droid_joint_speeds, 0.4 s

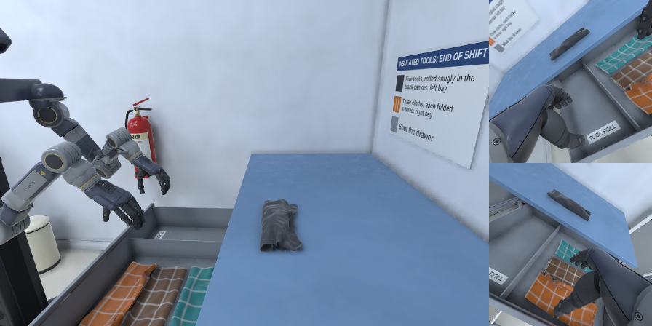R joints -2 31 -1 96 7 -93 9, 547 -143 907, -7 17 -98, 100 0 -7, 95, tips 15 -8 124, 21 101 125, 4 102 125, -13 102 122, -28 101 104. L joints 24 34 -52 101 11 -87 34, 526 97 893, 1 -6 -100, -100 1 -1, 71, tips 15 -4 125, 21 -90 126, 4 -90 126, -13 -91 121, -27 -92 108. Torso joints 567. Base. Camera 987 -785 1282, -11 95 -30, 99 10 -4

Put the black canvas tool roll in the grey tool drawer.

[0.00, 0.00, 0.00, 0.00, 0.00, 0.00, 0.00, 0.01, 0.000, 0.000, 0.000, 0.000, 0.000, 0.000, 0.000, 0.000, 0.000, 0.000, 0.000, 0.000, 0.000, 0.000, 0.000, -0.02, 0.22, 0.07, -0.18, 0.19, -0.01, -0.04, 0.17, 0.001, 0.007, 0.000, 0.000, -0.005, 0.000, 0.000, -0.006, 0.000, 0.000, -0.005, 0.000, 0.000, -0.004, -0.003, 0.000, 0.000, 0.000, 0.000]
